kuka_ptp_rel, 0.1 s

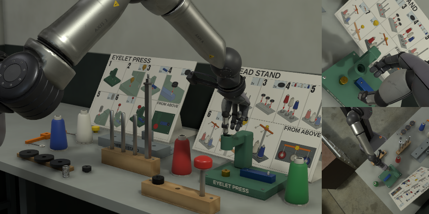R joints 145 24 -27 91 48 -23 -64, 533 -402 160, 2 11 -99, 98 -18 0, 38, tips 12 14 105, 19 64 105, 5 64 105, -9 33 56. Torso joints 743. Base. Camera -644 -742 461, 89 40 -20, 41 -91 1

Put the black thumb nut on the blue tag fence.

PTP_REL {A1 2.98, A2 -1.23, A3 1.44, A4 4.74, A5 0.22, A6 2.50, A7 -0.37}
GRIP(37.8)
